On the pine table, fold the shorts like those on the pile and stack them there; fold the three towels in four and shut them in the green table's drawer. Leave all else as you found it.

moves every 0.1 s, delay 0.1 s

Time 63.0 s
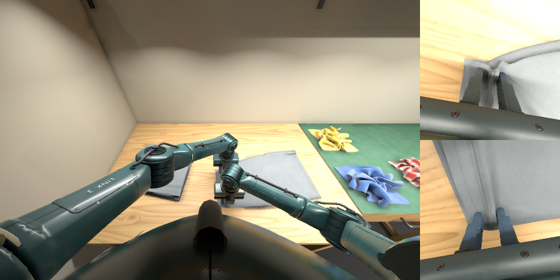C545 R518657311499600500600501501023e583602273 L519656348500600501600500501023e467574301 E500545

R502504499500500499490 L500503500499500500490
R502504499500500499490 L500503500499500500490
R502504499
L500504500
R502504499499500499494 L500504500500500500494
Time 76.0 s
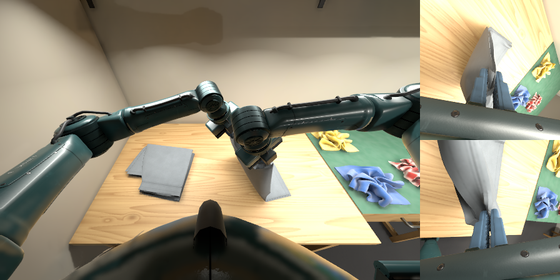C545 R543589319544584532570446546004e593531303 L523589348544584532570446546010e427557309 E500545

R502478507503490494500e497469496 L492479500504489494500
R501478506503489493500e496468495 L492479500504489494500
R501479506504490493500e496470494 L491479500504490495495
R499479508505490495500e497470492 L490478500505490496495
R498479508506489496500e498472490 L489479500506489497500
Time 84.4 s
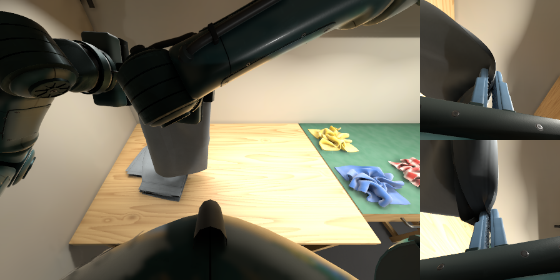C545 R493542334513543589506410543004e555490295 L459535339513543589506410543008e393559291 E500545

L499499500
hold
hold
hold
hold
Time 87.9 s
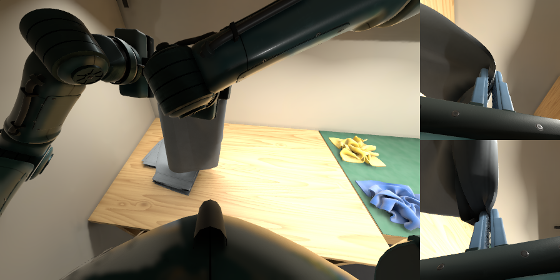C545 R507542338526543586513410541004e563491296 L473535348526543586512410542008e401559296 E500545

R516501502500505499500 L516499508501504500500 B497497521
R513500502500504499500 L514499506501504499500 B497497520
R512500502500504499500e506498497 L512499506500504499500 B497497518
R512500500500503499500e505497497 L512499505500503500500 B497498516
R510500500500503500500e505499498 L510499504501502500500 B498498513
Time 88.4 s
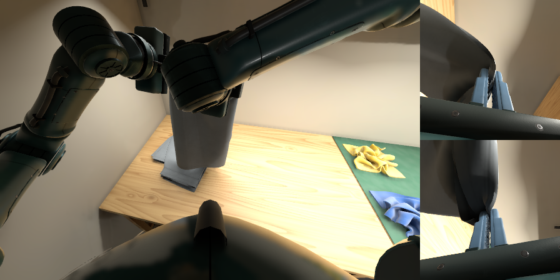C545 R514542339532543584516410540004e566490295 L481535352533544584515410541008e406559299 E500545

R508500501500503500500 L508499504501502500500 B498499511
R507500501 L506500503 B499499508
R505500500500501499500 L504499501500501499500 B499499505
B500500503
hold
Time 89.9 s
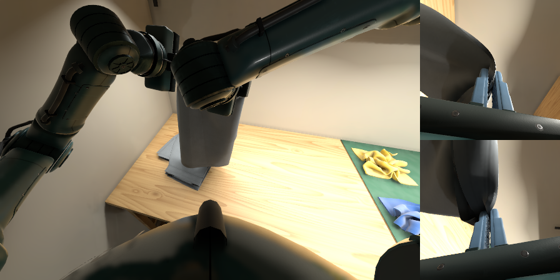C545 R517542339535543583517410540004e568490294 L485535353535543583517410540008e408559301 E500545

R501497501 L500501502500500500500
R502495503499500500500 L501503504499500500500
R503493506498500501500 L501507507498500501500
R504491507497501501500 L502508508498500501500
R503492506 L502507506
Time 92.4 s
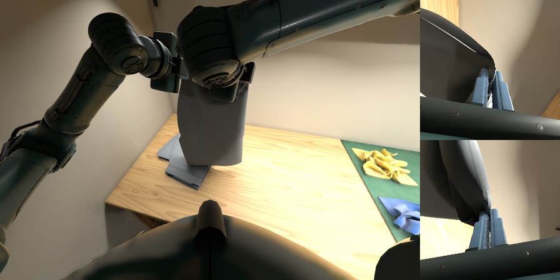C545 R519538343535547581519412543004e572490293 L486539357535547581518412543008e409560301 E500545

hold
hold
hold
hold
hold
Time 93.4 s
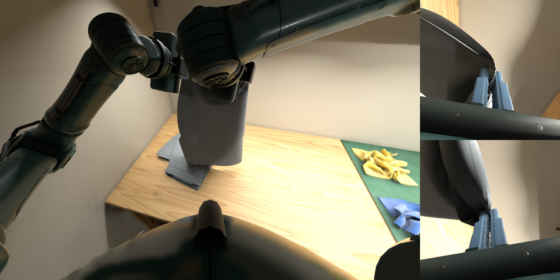C545 R519538343535547581519412543004e572490293 L486539357535547581518412543008e409560301 E500545

hold
hold
hold
hold
hold
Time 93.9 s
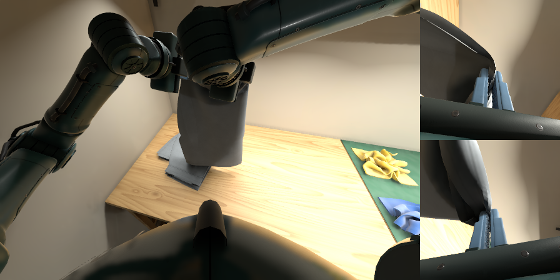C545 R519538343535547581519412543004e572490293 L486539357535547581518412543008e409560301 E500545

hold
hold
hold
hold
hold
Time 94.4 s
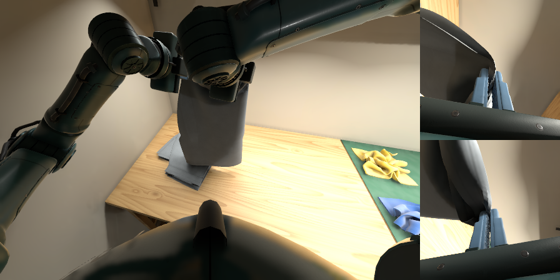C545 R519538343535547581519412543004e572490293 L486539357535547581518412543008e409560301 E500545

hold
hold
hold
hold
hold
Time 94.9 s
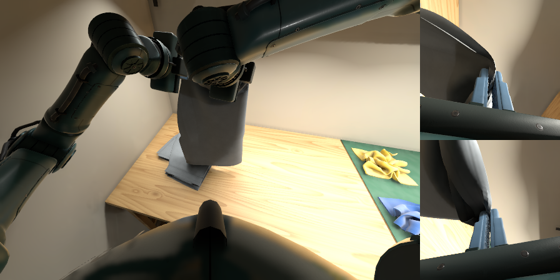C545 R519538343535547581519412543004e572490293 L486539357535547581518412543008e409560301 E500545

hold
hold
hold
Le507506501
L500499500e519519502
L500499500501500500500e527528501
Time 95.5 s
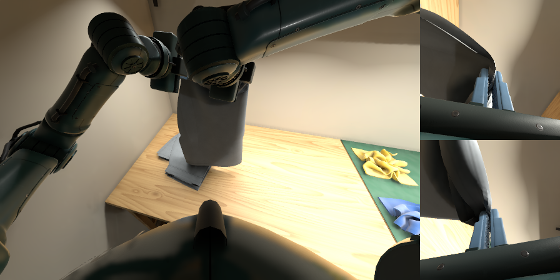C545 R519538343535547581519412543004e572490293 L486539357535547581518412543008e413564302 E500545

Le532529500
L501500499e535527499
Le536525497
L500499500e538521496
L500499500e539518495
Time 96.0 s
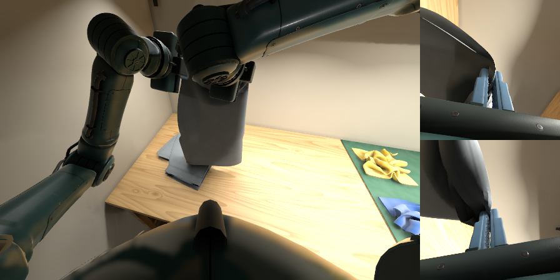C545 R519538343535547581519412543004e572490293 L486539357535547581518412543008e432579301 E500545

Le528511496
hold
hold
hold
hold
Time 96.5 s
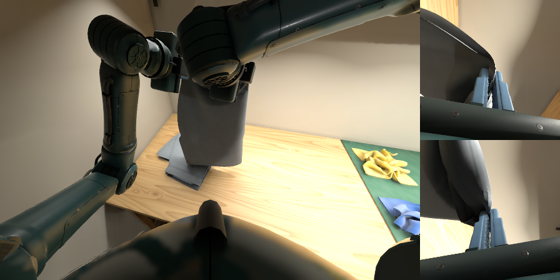C545 R519538343535547581519412543004e572490293 L486539357535547581518412543008e439582300 E500545

L500499500500500500500
hold
hold
hold
hold
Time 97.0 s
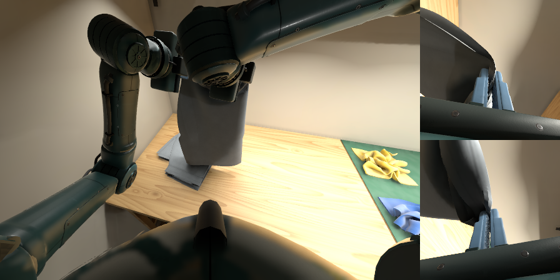C545 R519538343535547581519412543004e572490293 L486539357535547581518412543008e439582300 E500545

hold
R495499500500499499500 L495500500500499500500
R488499500500498499500 L489499501500498500500
R480499500500498500500 L482498502500498500500
R476499500500497500500 L477498503500497500500
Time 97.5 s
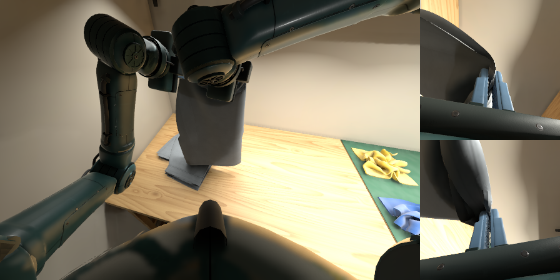C545 R515538343534547582518412544004e567490294 L482539357533547582518412544008e436582300 E500545

R475499500500496500500 L475498503500497500500
R475499500501496500500 L476498503501497500500e490502497
R474498500501497500500 L476498503501496500500e491502497
R474498500500497500500 L475498503500496500500e490500498
R474499500500496499500 L475498503500496500500
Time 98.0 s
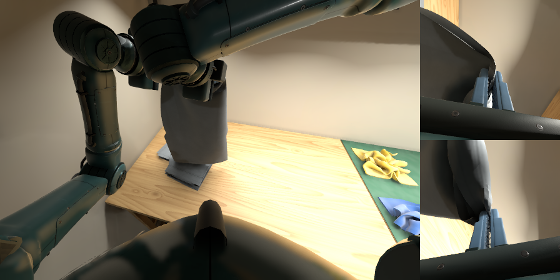C545 R501537343528547584515412544004e557491296 L469538359528547584516412544008e430582298 E500545

R475499501500496499500e480500499 L476498503500496500500
R475498501500497500500e480500498 L476498503500496500500
R476498500500497500500e482501498 L477498503500497500500
R485499499 L486498502
R495499499501499500500
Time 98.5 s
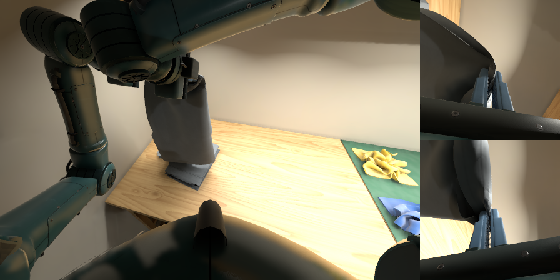C545 R488536344524547585512412546004e547491295 L456537361523547585513412545008e424582297 E500545

L500499500
hold
hold
L500500500
hold
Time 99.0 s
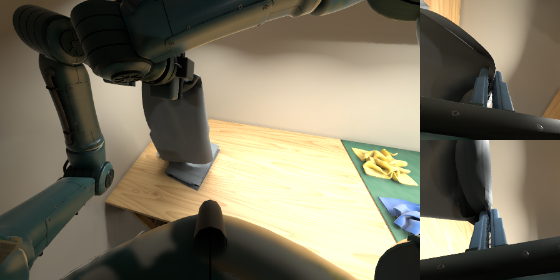C545 R487536343523547585512412545004e547491295 L456537361523547585513412545008e424582297 E500545

hold
hold
hold
hold
hold
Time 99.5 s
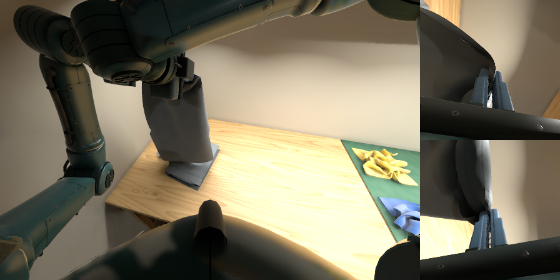C545 R487536343523547585512412545004e547491295 L456537361523547585513412545008e424582297 E500545

hold
hold
hold
hold
hold
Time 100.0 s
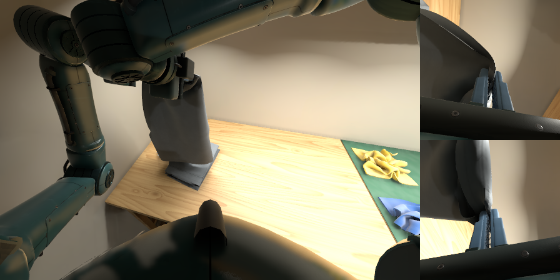C545 R487536343523547585512412545004e547491295 L456537361523547585513412545008e424582297 E500545

hold
hold
hold
hold
hold
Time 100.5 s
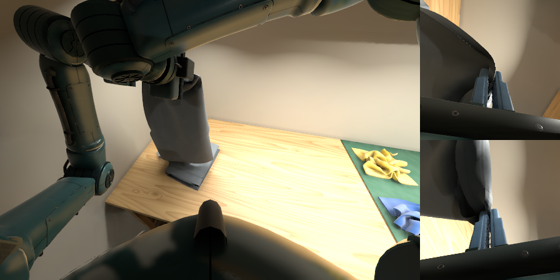C545 R487536343523547585512412545004e547491295 L456537361523547585513412545008e424582297 E500545

R496499499 L496499500500499499500
R491499499500499500500 L491499500
R486499498 L486499501500498500500
R481498498500498499500 L482498502
R480498499500498499500 L480498502501498500500
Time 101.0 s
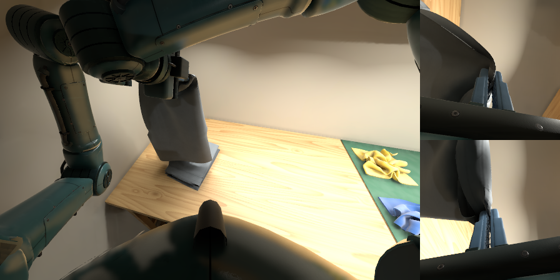C545 R482536343522547585512412545004e542492295 L451536361522547585512412546008e421581296 E500545

R479499499500498500500 L480498502501498499500
R479499499500498500500 L480498502500498499500
R480498500500498500500 L480498502500497500500
R480499501500497500500 L480499503500497500500e494500497
R480499501500497500500 L480499504500497500500e495500497
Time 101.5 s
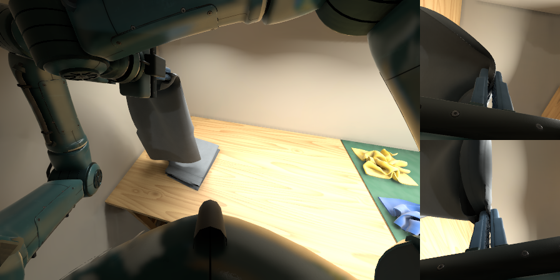C545 R471535343519547586510412546004e533495294 L440535362519547586510412546008e416581295 E500545

R480499502500496499500 L481499504500495500500e494499498
R482500503500495499500 L482500504500494500500e494500498
R492507505 L491506506501496500500e498505496
R502513507 L501514508e503510494
R507517508500499500500 L507517509
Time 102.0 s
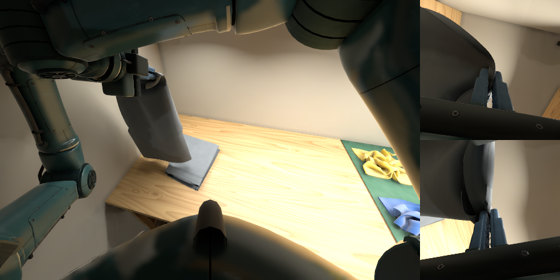C545 R463537345515547587507412547004e529498294 L433537365514547587507412546008e415583293 E500545

R508517509 L508517510
R508516510 L507516510
R508516510e503503504 L507515510500500499500
R509514511501501500500e503504504 L508514511500501499500
R509512512501502500500e503506505 L508513512500502500500
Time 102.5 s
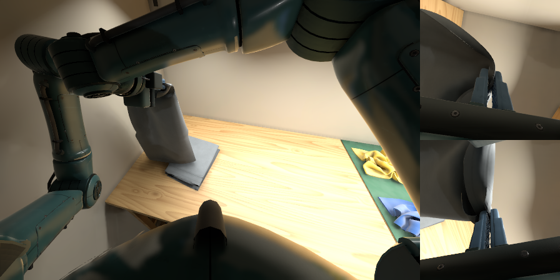C545 R467546351514547587507412547004e532501297 L437547370514547587507412546008e417588290 E500545

R510512513500502500500 L509511513
R510511513500502500500 L509511513500501500500
R511511513500502500500 L509511514501502500500
R511511514500502499500 L509511514501502500500
R510511514500502499500 L510511513500501500500
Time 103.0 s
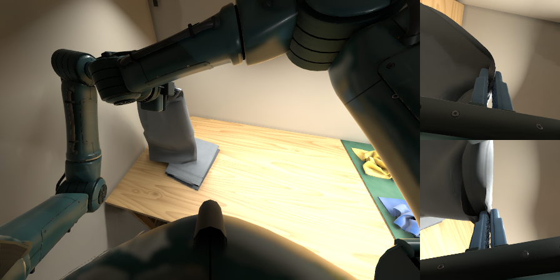C545 R472553358518547587509412546004e534505300 L442553378518546587509411546008e420590289 E500545

R509511512 L509511513500501500500
R509511512500501500500 L509511513500502500500
R509512512500502500500 L509512512
R509513512 L508513512501501499500e509504499
R509513512500501500500 L508514512e509504499
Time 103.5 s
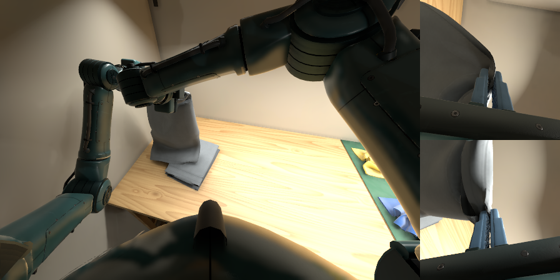C545 R477560365520547586511412546004e536509303 L447560385520547586510412546008e424591289 E500545

R509514511500501500500 L508514511500501500500e506503500
R508514511500501500500 L508514511e506502500
R508514511500501499500 L508514511500501500500e506502500
R508513510500501499500 L507514511
R506510507500501500500 L505510508
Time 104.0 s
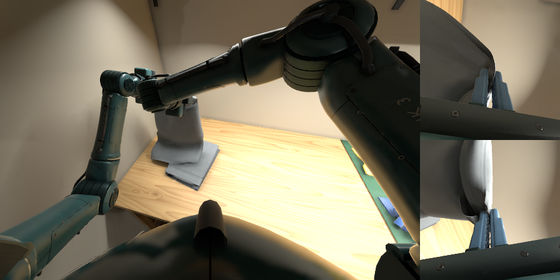C545 R482568372522547585511412546004e537514305 L452568392522547585511412546008e427592290 E500545

R504506504 L503505504
R502502502 L502502501
hold
hold
hold
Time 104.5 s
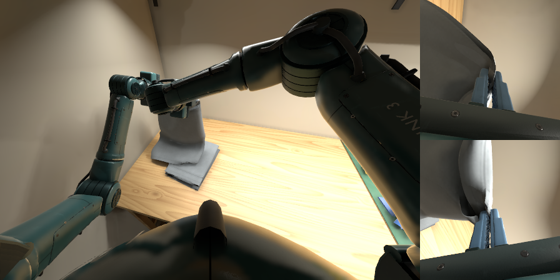C545 R483570374523547585512412546004e537516306 L453570393522547586511412545008e427592290 E500545

hold
hold
hold
hold
hold
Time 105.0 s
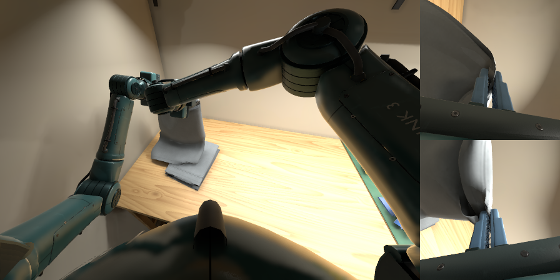C545 R483570374523547585512412546004e537516306 L453570393522547585511412546008e427592289 E500545

hold
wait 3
R502501502 L502501504500501500500
R504502505 L505502507
R508503508501501500500 L508504511
R510505510e502501501 L510505514501501500500
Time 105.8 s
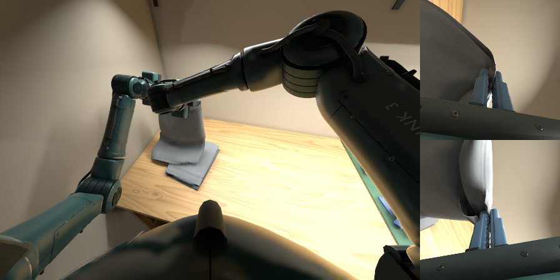C545 R485571376523547585512412545004e538517307 L455571396523547585512412546008e429591291 E500545

R510506511500501500500 L511506515
R509506511500501499500 L510506515500501500500
R510507511500501499500 L510507515500501500500
R510508512500501500500e507512505 L510508514500501500500
R510509512501502500500e507517506 L509509514
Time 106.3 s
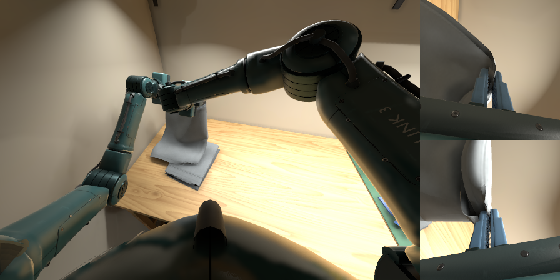C545 R490575383525547585513412545004e540520308 L461575405526547584513412545008e433588295 E500545

R511509512 L509510514501501500500
R510510511501502499500 L509510514502502500500
R509511511501502499500 L509510513502502500500
R509511511502503499500 L508511513502502500500
R509512511502503499500e498516502 L507512513502502499500
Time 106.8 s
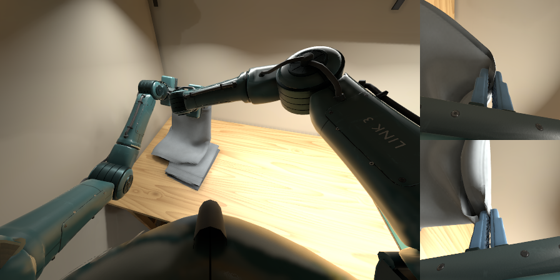C545 R495581389529545585515411543004e541527310 L467581412529545584515411543008e436585297 E500545

R508513510502503499500e501520502 L507512512502502499500
R509513510502503499500 L507513511502502500500
R509514510502502499500 L507513511502502500500
R507514510502502499500 L506514510502502499500
R507514510502503499500 L505515510502502499500
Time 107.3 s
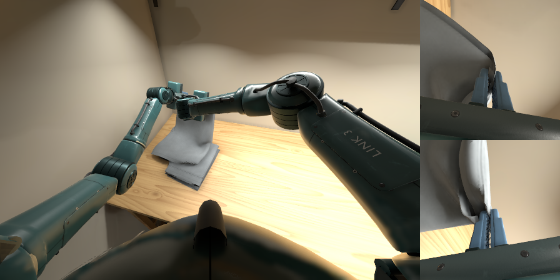C545 R500589396533542585516409539004e539537310 L471589418534542584516409539008e439582300 E500545

R507514509501503499500e497521499 L504514509502502500500e503495502
R505511506501502499500 L503510507e506495504
R505507504 L502506504501501500500e505497503
L501502502
hold
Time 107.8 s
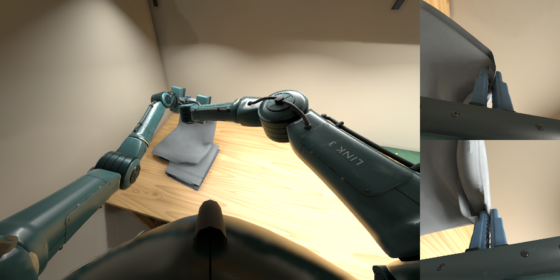C545 R502594399536541584516409537004e538544310 L473594421537541584517409537008e441579301 E500545

hold
L499499500
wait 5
R500499499 L499498500
R499496496 L497496496500499500500
R496493492500500500500 L495493492
R493488487500499500500 L492488487499498500500
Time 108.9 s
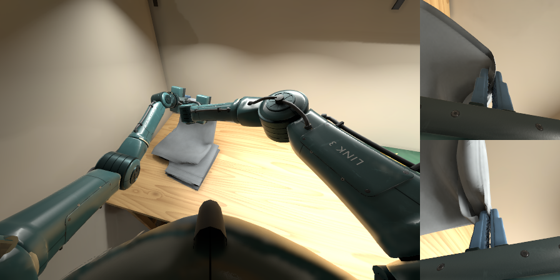C545 R501593398535541584516409538004e538542310 L472593420536541584516409537008e440581300 E500545

R491485483499498500500 L490485484499497500500
R490484482499498500500 L489484482499497500500
R490483482499498500500 L488483481
R489483482499498500500 L488483482499498500500
R490484483 L488483482499497500500
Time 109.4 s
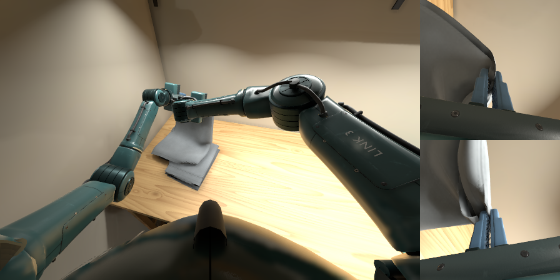C545 R496585389532543585515409540004e542534311 L467585411533542584515409540008e435588295 E500545

R490483483499499500500 L489482482499497501500
R490483483499498500500 L489483483499497501500
R490483483499498500500 L489483483499497500500
R490484484499498500500e498486498 L489483483499497500500
R490483484499498500500e499484497 L488482484
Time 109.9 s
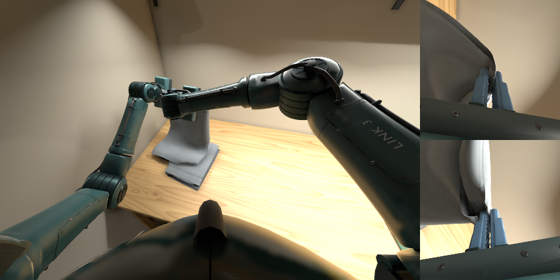C545 R490576379528544585514410542004e542527310 L461576401528544585514410542008e430590292 E500545

R490482483499498500500 L488482484499498500500
R490483483499498500500 L489482483499497500500e496501498
R490483483499498500500 L488482483499497500500e497500499
R490482483499498500500 L488482483499497500500
R489481484499498500500 L488481484499497501500
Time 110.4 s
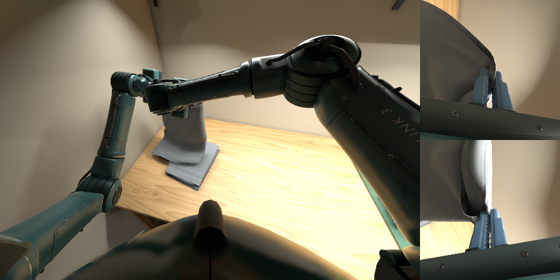C545 R484566370524546585513411544004e542520309 L455566392525546585513411544008e427591291 E500545

R489481484500498500500 L488481484499497501500
R490481484 L488481484500497500500
R490481484500499499500 L488480484500497499500
R490481484500498499500 L488480485500497500500
R490481485500498500500 L489480486
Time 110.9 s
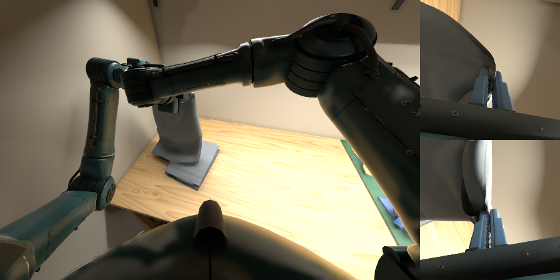C545 R478556362522547586511412545004e540515306 L449556383521547586511412545008e423588292 E500545

R491481485500498500500 L489480486500498500500
R491481485 L488480485500497500500
R490480485500498500500e494486493 L488479485500497500500e497493505
R490479485 L488479485500497499500
R490479485500498499500 L489479486500497499500
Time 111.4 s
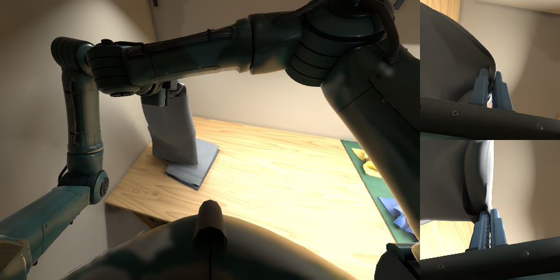C545 R473545354518547587510412546004e537508303 L444545375519547586510412546008e420584294 E500545

R490480485 L488479486500497500500
R491481486500499500500 L488480487500497500500
R493485489500499500500 L491484490
R496491493 L494490494500498500500
R498495497 L496496498
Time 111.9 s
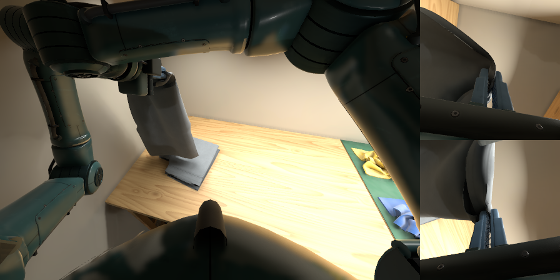C545 R468535347516547587509412546004e534504300 L439535369517547587508412546008e418579297 E500545

hold
hold
R501500500
hold
hold
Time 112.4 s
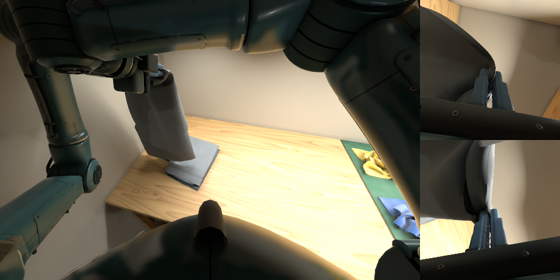C545 R468535347516547587509412546004e534504300 L439535369516547587508412546008e417579297 E500545

hold
hold
B498501500
B489503500
L498499499 B474507500
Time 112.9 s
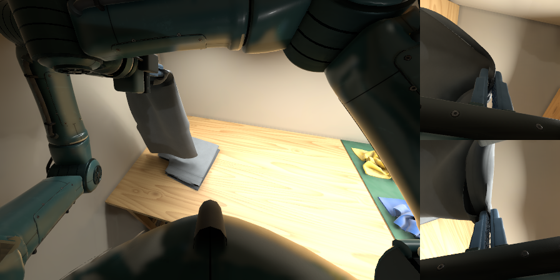C546 R468535347516547587509412546004e533504298 L439535368516547587508412547008e417579295 E500545

B460511501
B451513501
B447514501
B449514500
B455513500
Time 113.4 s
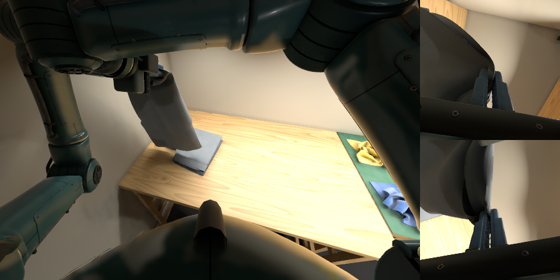C545 R468535347516547587509412546004e533504297 L439535368516547587508412546008e417579294 E500545

B464510500
B477506501
hold
hold
hold
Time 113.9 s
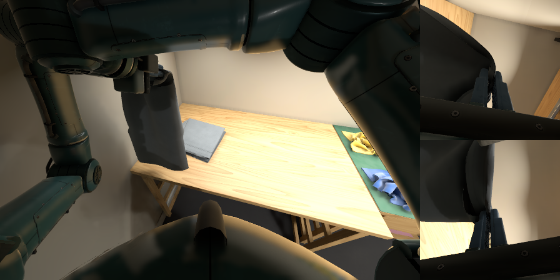C545 R468534347516546587509411546004e534504301 L439534368516547587508412546008e418579297 E500545

hold
hold
hold
hold
R500500500 L500500500500500500500
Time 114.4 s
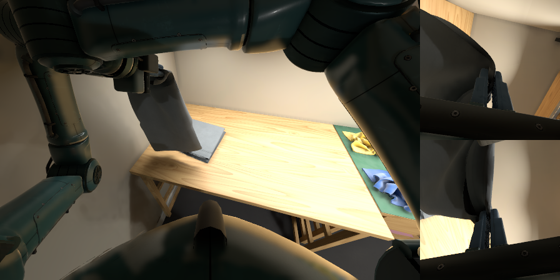C545 R468535347516547587509412546004e534504300 L439535368516547587508412546008e417579296 E500545

hold
hold
hold
hold
hold
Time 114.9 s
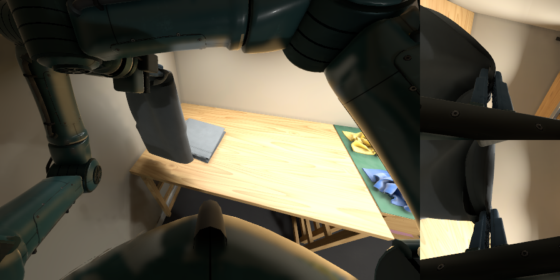C545 R468535347517547587509412546004e534504300 L439535368517547586509412547008e417579297 E500545

hold
hold
hold
hold
hold
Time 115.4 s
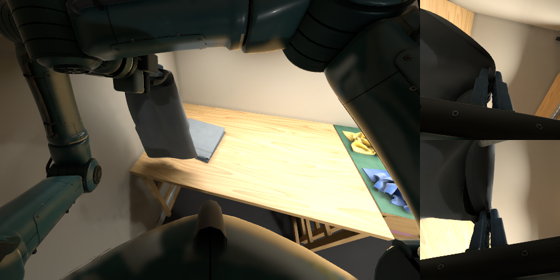C545 R468535347517547587509412546004e534504300 L439535368517547586509412547008e417579297 E500545

hold
hold
hold
hold
hold
